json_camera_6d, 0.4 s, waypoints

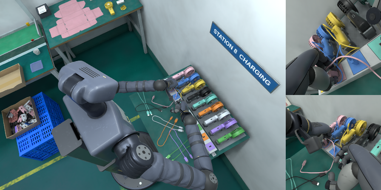R 198 73 1195, -54 6 84, 56 -72 42, 14, tips 18 26 107, 18 68 108, 7 43 74, -10 40 66, -21 39 60. L 205 -45 1317, 3 28 96, -84 52 -13, 1, tips 11 -36 123, 16 -60 126, 7 -45 63, -10 -43 56, -22 -42 51. Base. Camera 1224, -14 -45 -88
{"right": {"position": [0.198, 0.073, 1.195], "rotation": [-0.629, -0.692, -0.354, 0.556, -0.719, 0.416], "gripper": 0.014, "thumb": [0.018, 0.026, 0.107], "index": [0.018, 0.068, 0.108], "middle": [0.007, 0.043, 0.074], "ring": [-0.010, 0.040, 0.066], "little": [-0.021, 0.039, 0.060]}, "left": {"position": [0.205, -0.045, 1.317], "rotation": [0.535, 0.805, -0.255, -0.844, 0.520, -0.128], "gripper": 0.001, "thumb": [0.011, -0.036, 0.123], "index": [0.016, -0.060, 0.126], "middle": [0.007, -0.045, 0.063], "ring": [-0.010, -0.043, 0.056], "little": [-0.022, -0.042, 0.051]}, "base": [0.000, 0.000, 0.000]}

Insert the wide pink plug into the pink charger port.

{"right": {"position": [0.198, 0.074, 1.195], "rotation": [-0.629, -0.692, -0.355, 0.556, -0.719, 0.416], "gripper": 0.014, "thumb": [0.017, 0.026, 0.107], "index": [0.018, 0.068, 0.108], "middle": [0.007, 0.043, 0.074], "ring": [-0.010, 0.040, 0.066], "little": [-0.021, 0.039, 0.060]}, "left": {"position": [0.204, -0.037, 1.326], "rotation": [0.532, 0.807, -0.258, -0.847, 0.515, -0.136], "gripper": 0.000, "thumb": [0.019, -0.067, 0.109], "index": [0.022, -0.026, 0.109], "middle": [0.007, -0.045, 0.063], "ring": [-0.010, -0.043, 0.055], "little": [-0.022, -0.042, 0.051]}, "base": [0.000, 0.000, 0.000]}
